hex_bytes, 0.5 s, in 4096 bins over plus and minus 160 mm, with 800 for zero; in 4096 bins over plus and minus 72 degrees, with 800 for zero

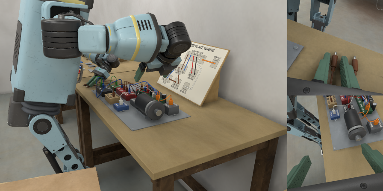R 27 262 888, -32 72 62, 89 0 46, 100. L -324 501 1519, -65 58 -49, -61 -1 79, 21. Base. Camera 518, 0 35 94, 100 0 0

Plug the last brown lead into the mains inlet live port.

8008008008008008001657EC7FC810800800800D03800800800
